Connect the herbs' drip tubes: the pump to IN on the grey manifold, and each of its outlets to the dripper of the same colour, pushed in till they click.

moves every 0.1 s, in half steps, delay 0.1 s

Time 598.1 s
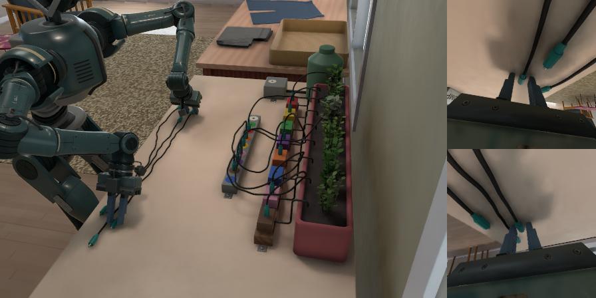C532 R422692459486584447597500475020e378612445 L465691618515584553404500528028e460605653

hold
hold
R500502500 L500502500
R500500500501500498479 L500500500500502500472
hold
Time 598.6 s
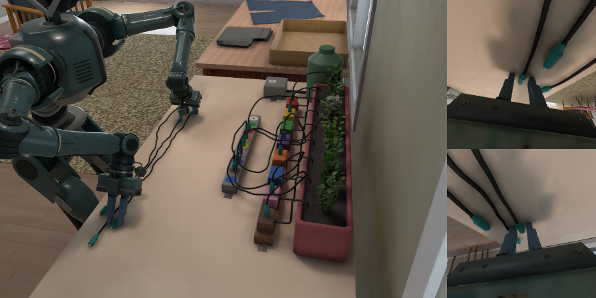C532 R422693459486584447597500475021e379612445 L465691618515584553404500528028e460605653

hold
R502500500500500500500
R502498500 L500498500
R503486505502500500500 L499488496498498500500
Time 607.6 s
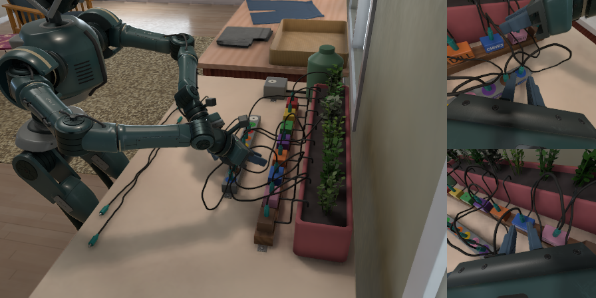C532 R522664490572562532543496410022e410622462 L493669508546561436417503444022e461624616

R430446471475486524506 L455444562535514508506
R423460469475486524500 L457458563535514508500e501420531
R416478466475484524500 L460474569535516508500e498438529
R411500463475484524500 L466494574535516508500
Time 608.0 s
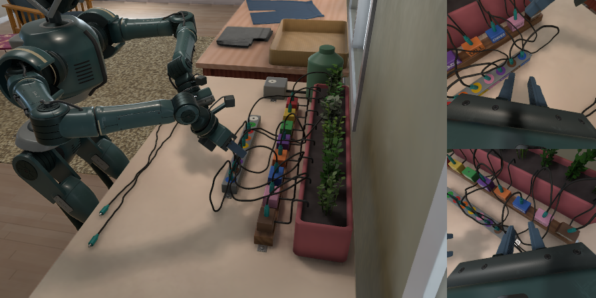C532 R506653484558578526553489416028e402611456 L484658521537577448412512455028e462607624

R409514463473484525500 L469506577535516508500
R407520462473484525500 L469512579535514508500
R407522462475484524500 L469514579535514508500
R405522460475486524500e457486483 L469514581535516508500
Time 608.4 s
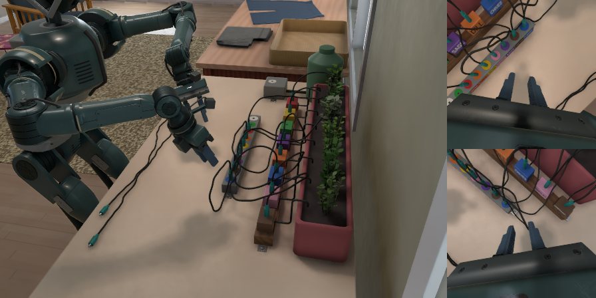C532 R486656476541590515565483426028e392607450 L477659538528590466407517468028e462600631

R405520460475486524500 L469514581535516508500
R407518462475484524500 L471512581534514506500
R407520460475484526500 L471512579534514506500
R407520460473486527500 L471512580535514508500
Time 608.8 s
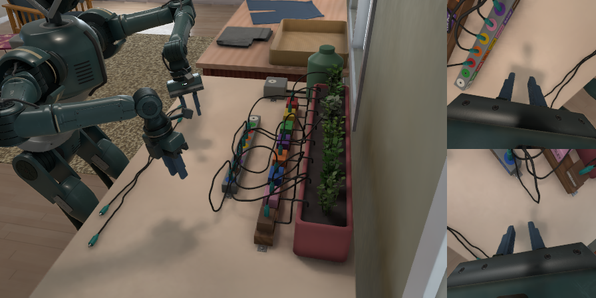C532 R466660467523597500575482437028e382606447 L471661556520597487403518484028e461596637

R407518460473486525500 L471510580535514508500e494482512
R409516460475486524500 L471510581534514506500
R407518460475484524500 L471508580534514506500
R407516460475484524500 L471508580535514508500
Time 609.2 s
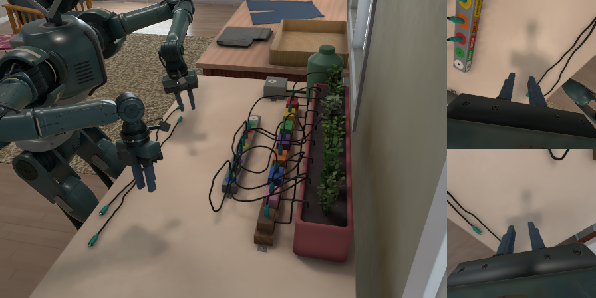C532 R445664458507598483584485448028e372607444 L465664573515598510401516499028e460593641

R409516460475486524500 L473510578535514508500
R413522463475486524500 L472514576534514506500
R418530466477488524500 L474520574532514507500
R427538468476488522500 L477534569532514507500
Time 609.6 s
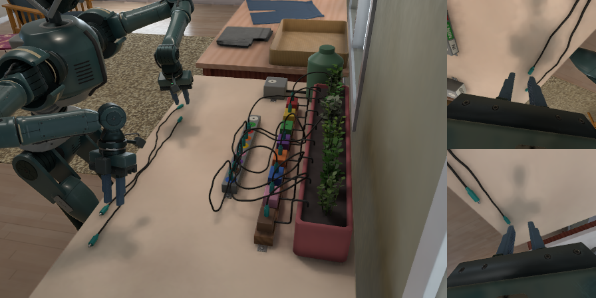C532 R426668450493593464592492461028e361610443 L459666590513593533401509513028e459592643

R436544472478488519500 L479544562530514507500e505514487
R452542478483490516500 L484542547526510504500
R465532483488494511500 L489532533519508504500
R484516491493498506500 L494518518
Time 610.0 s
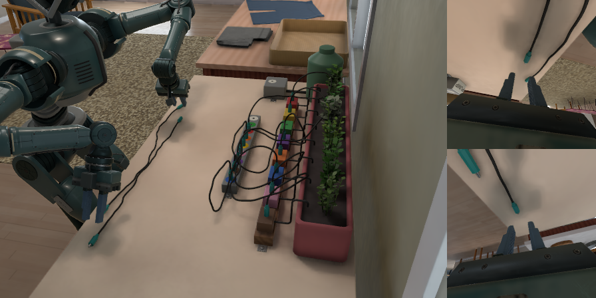C532 R413677444485585450595499469028e354613443 L455675602513585551403501523028e460595642

R495504497
R500500500
hold
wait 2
R500514500500496500500 L500516498
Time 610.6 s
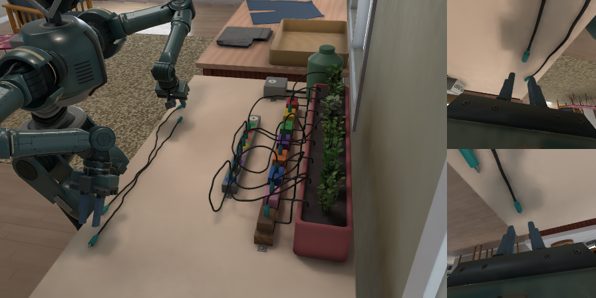C532 R412678443483584448595500469028e354613443 L454676604513584553403500524028e461596641

R500532500500492500500 L500532498500502500500
R498544500500490500500 L498544499
R498548500500490500500 L498550499500504498500
R500544500 L498548499
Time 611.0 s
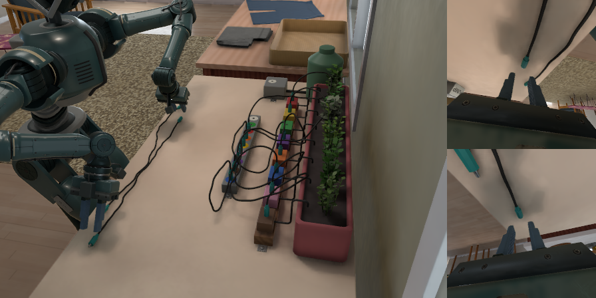C532 R411684444486584448597500474028e354614443 L454682604513584553403500525028e462600639

R500538500500498500500 L500538498
R500528500 L500528500500500500500
R500520500 L500520500
R500510500 L500510500
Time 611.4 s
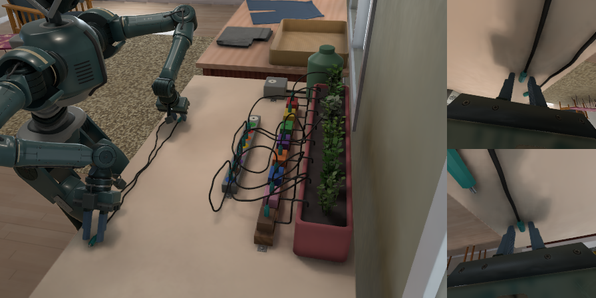C532 R411692444487584447597500477028e356615443 L454691603514584553403500526028e463605637

hold
hold
R500504500 L500504500
R500500500500500500472 L500500500500500500472
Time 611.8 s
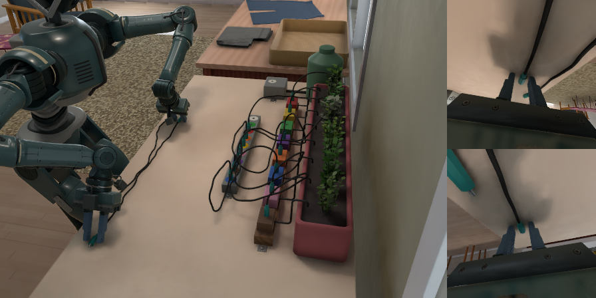C532 R411692444487584447597500477029e357615443 L454691603515584553403501526028e463606636

hold
L500500502
hold
hold
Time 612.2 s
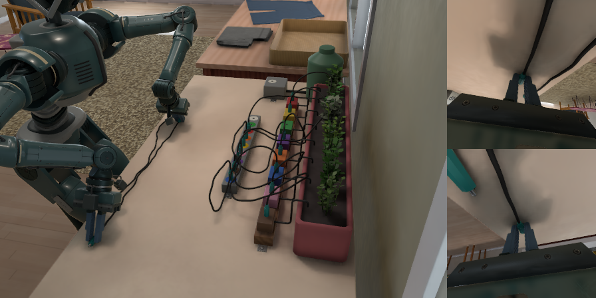C532 R411692444487584447597500477013e357615443 L454691603515584553403501526013e463606636

hold
R500498500 L500498500
R501486506501502498500 L499488494498498499500
R505472513505502497500 L498472490495496497500
R512456526509504494500 L504458491492492494500
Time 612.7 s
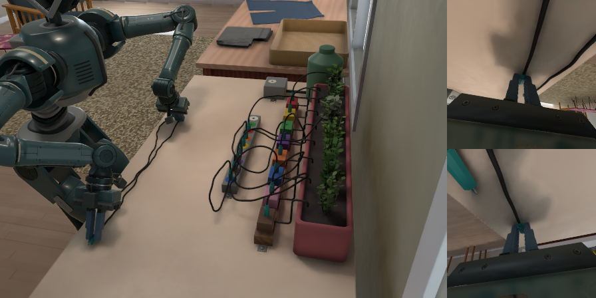C532 R412690444487584447597499476013e356615443 L454690603515584552403501525013e463605637

R522448542512506491500 L513448493488488491500
R536446557514508489500 L523448503483484490500
R547448569515510486500 L535452510480482486500
R553452578519510485500 L540454515478480485500
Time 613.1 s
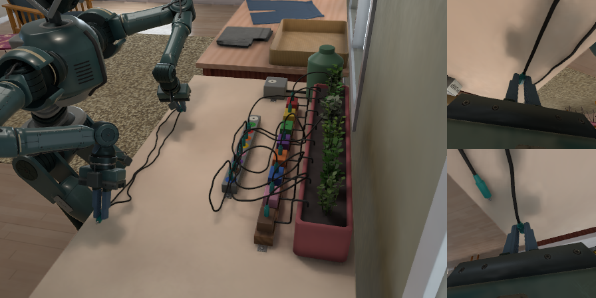C532 R418679455492590456596495471013e357614443 L458679602516588544402511515013e461598643

R555452580519510485500e556468503 L543452519478478485500e475468567
R557452579519510485500 L544452521478478485500
R559452579519510485500 L546454520480480484500
R558454581521510485500 L546456520480480484500
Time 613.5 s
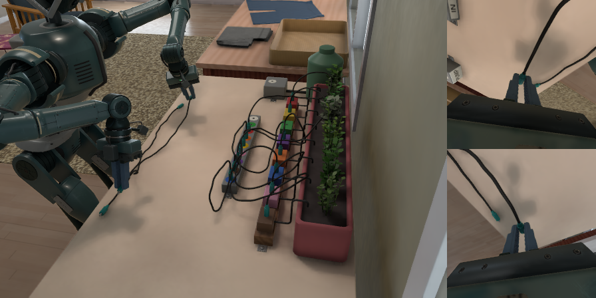C532 R430669472499595470592489462013e369608444 L467668607521592532403523496013e456592658

R558456581521510483500 L546456520478480485500
R560464581519510483500 L549460526478480483500
R564472582519510483500e560478521 L554468531478478483500
R566482583521512483500e561484525 L557476534478478483500
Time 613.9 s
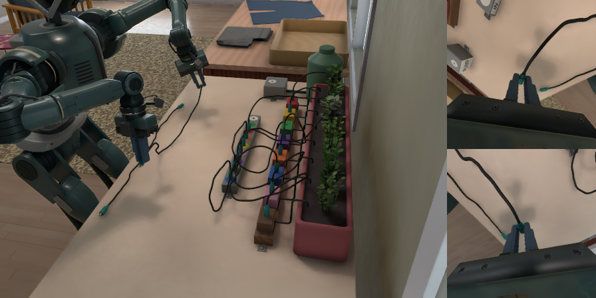C532 R443660490509598484587484453013e382604447 L478659612528594520408533477013e449591671

R569486585521512483500e559490525 L560480537478478483500
R569490587521510483500e560494529 L561480541478478483500
R571490586521510483500e559496532 L561480541478478483500
R571490586521510483500e557500534 L560480539478478483500
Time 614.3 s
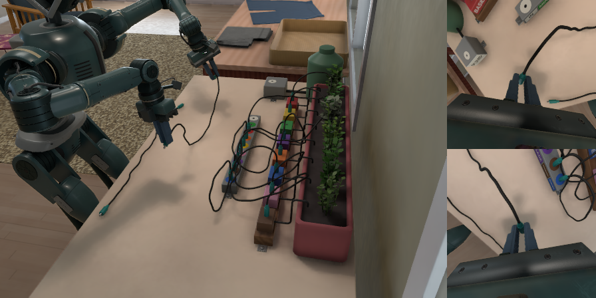C532 R458657509520598498581482443013e395601453 L491654620537592510419538456013e442594682

R571488586520510481500e556502536 L562480539478478483500
R571488584520510481500e552504537 L560480539478480483500
R571488584521512483500e550504540 L561480541478480483500
R571486586521512483500 L561480541478478483500
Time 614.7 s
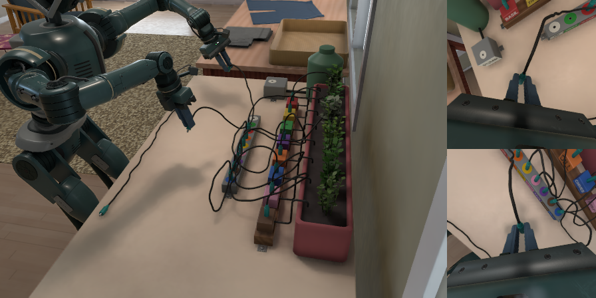C532 R474654528533594511573482434012e408601461 L504650629548588501432538437013e436597690

R571486584521510483500 L561478541478478483500
R571488584520510481500 L561478541476478483500
R571486584520510481500 L561478541478478483500
R569486585520510481500 L561478543478478483500
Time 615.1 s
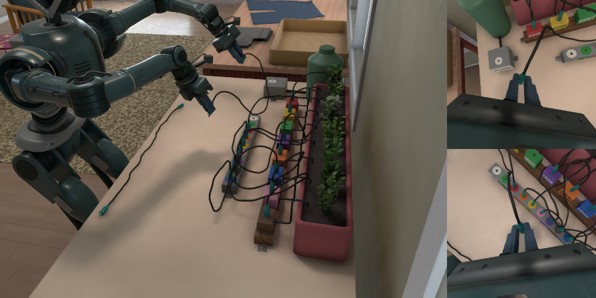C532 R489652547545587522565485426012e419603472 L518645638559581495449532421013e432601693

R571486584521512483500 L561478543478478483500
R570486582521512483500e537508563 L561478543478478483500
R570486582520510481500 L561480541478478483500e500500500
R567498577518510481500 L554492539478480485500
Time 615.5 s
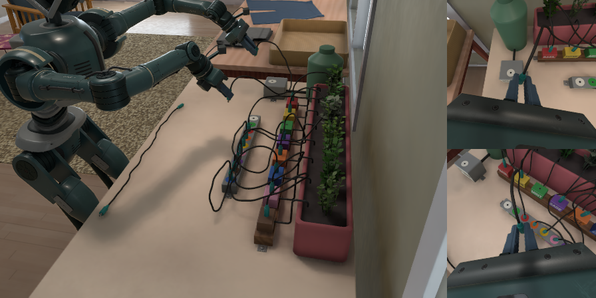C532 R504648565557576530557490419012e428605486 L531641647570571492467523409013e431603695

R561514570519510483500 L551508535480480484500
R555538561517510484500 L544536531482482486500
R547556551515508484500 L536556524482484486500
R541570546513508487500 L532568521483484488500
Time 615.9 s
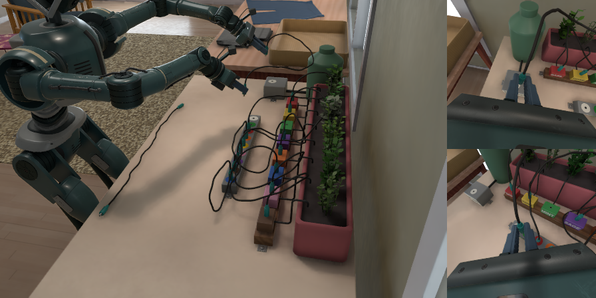C532 R516653581568565535550495414012e434612499 L542645655578562493482511402013e432605694

R539572542514508489500 L529570520485486489500
R530568534512506489500 L524566515488488491500
R521560522508504492500 L517558512490490492500
R512544509503502495500 L508542506
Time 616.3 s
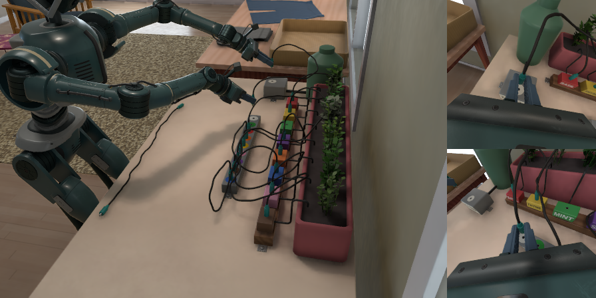C532 R524668589574556538546500411012e436625510 L548660659583555495492501400013e435611692

R505528503 L502526501
R502514500 L500512500
hold
hold
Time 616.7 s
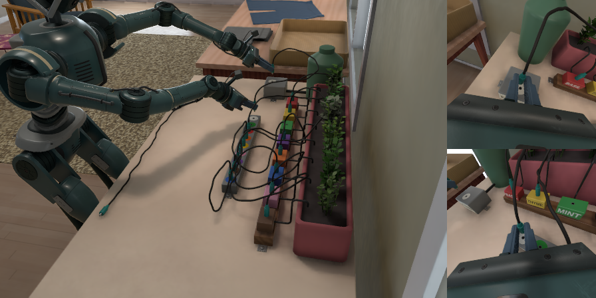C532 R525673590575555538545500411012e435630514 L549665659584554495494500400013e436614691

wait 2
R499508502 L500510498
R497518505502502500500 L501520494e507502494
R495526505 L502526491e508504492
R495524503 L501526494
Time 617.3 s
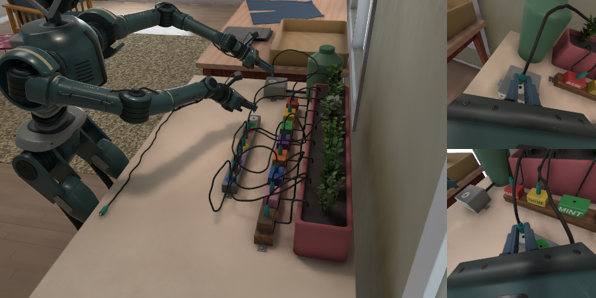C532 R524675591575555537545500410012e435631514 L548667658584554495494500400013e437614691

R497522503 L499524496
R500518502 L500518498
R502516500498500500500 L500514498
R500516500499500502500 L500514498499500502500
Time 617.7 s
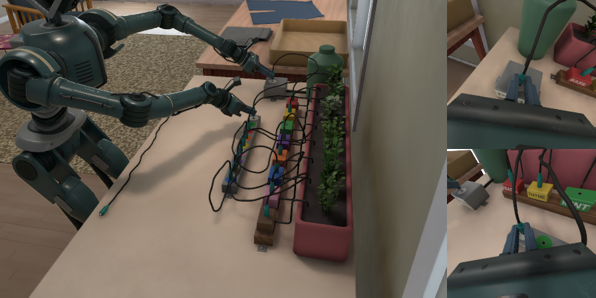C532 R524680591575554537544500410012e434634515 L549672658584554495494500400013e438616690

R501516498499500502500 L501518498499500504500
R503520495499500504500 L501524496501500506500
R498522499 L497526503
R492522502497502505500 L494530508
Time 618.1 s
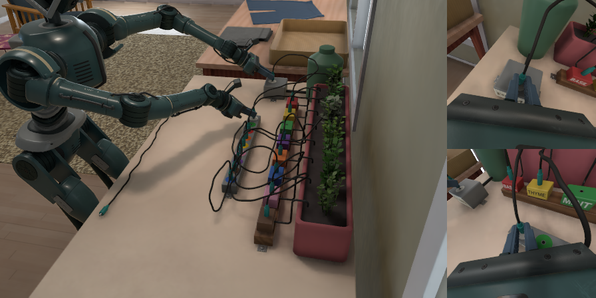C532 R524682591575555538545501411012e434635516 L549672657584555495494500400013e439617689

R494522501 L497528505499500506500
R498522500 L499526502
R500522498 L500526500
hold
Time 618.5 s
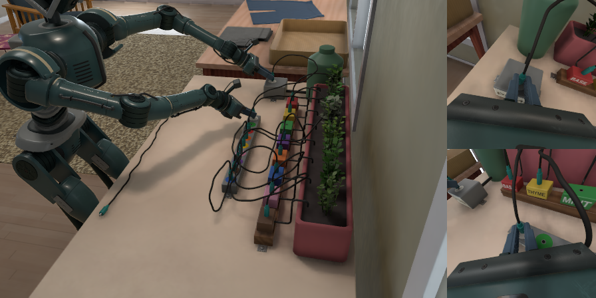C532 R524682591575554537544500410012e434636517 L549673657584554494494500400013e438617689

hold
R498526499497500507500 L496536501502500508500
R498530499 L496544501
R498534499 L494550501500500510500
R498534499 L494554501501500512500
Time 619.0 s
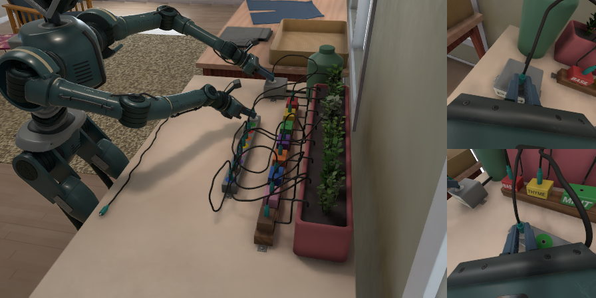C532 R524682591575554537544500410013e434636517 L549673657584554495494500400013e439618689

L497546503501500512500
L499546502
R498528500 L499544502
R498524500e500494502 L499538502502500508500
